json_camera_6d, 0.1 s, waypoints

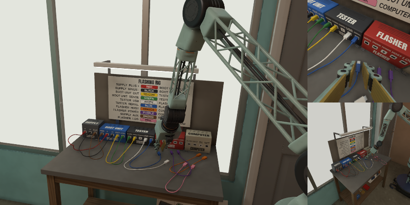R 37 268 1367, -18 63 76, 97 -4 26, 24. Camera 694, 4 -96 -28
{"arm": {"position": [0.037, 0.268, 1.367], "rotation": [-0.189, -0.780, 0.597, 0.965, -0.035, 0.259], "gripper": 0.024}}

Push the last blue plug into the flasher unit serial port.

{"arm": {"position": [0.036, 0.290, 1.373], "rotation": [-0.187, -0.781, 0.596, 0.966, -0.037, 0.255], "gripper": 0.024}}
